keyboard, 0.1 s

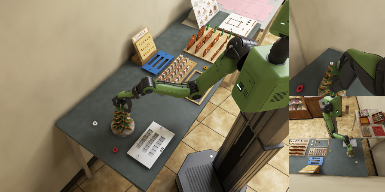R -121 987 752, -24 91 -35, -88 -5 48, 25, tips 18 19 106, 16 75 107, 6 45 66, -10 42 59. Base. Camera 1159, 1 76 65, 100 -1 0

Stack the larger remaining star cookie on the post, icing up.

> d5 r5 w10 e2 z6 thumb -1 -2 1 index -1 2 2
